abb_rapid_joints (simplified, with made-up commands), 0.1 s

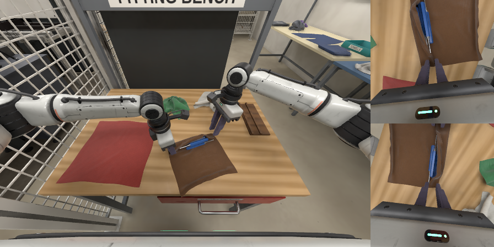R joints 76 33 -78 89 85 -90 -56, 495 -131 928, -4 13 -99, 94 34 0, 24. L joints 83 30 -96 107 80 -75 8, 418 57 893, 4 -13 -99, -94 -33 0, 18. Torso joints 402. Base. Head 0 49. Camera 149 0 1368, 66 0 -75, 0 -100 0
T_ROB_R: MoveAbsJ [76.1,33.3,-77.6,88.7,84.8,-89.7,-55.7], v10, fine, tool0;
T_ROB_R: g_MoveTo 24.2;
T_ROB_L: MoveAbsJ [83.0,29.7,-96.1,107.3,80.2,-74.9,8.2], v10, fine, tool0;
T_ROB_L: g_MoveTo 18.3;
Set_torso [401.7];
Set_base [0.0,0.0,0.0];
Set_head [0.0,48.7];

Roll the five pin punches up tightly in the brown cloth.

T_ROB_R: MoveAbsJ [75.8,34.9,-77.3,92.2,84.9,-90.0,-53.9], v150, fine, tool0;
T_ROB_L: MoveAbsJ [84.7,29.9,-94.6,108.1,82.2,-76.9,8.4], v150, fine, tool0;
T_ROB_L: g_MoveTo 22.3;
Set_base [-0.1,0.0,0.0];
Set_head [0.0,48.6];
